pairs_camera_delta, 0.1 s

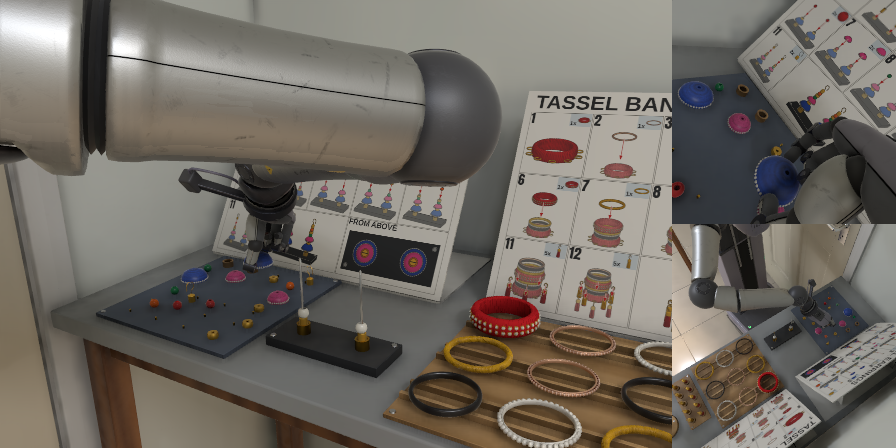R -104 54 813, -22 92 34, 22 -29 93, 21, tips 14 16 91, 14 62 92, 6 37 56, -8 35 50. Base. Camera 1143, -3 -96 -29

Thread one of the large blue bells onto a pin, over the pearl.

position x=+24 y=-14 z=-35 rotation rx=+0.0 ry=+0.9 rz=+0.4 grip=-15 thumb thumb_x=+0 thumb_y=+3 thumb_z=-1 index index_x=+1 index_y=-5 index_z=-1 middle middle_x=+0 middle_y=+0 middle_z=+0 ring ring_x=+0 ring_y=+0 ring_z=+0 | base forward=+0 left=+0 turn_left=+0.0
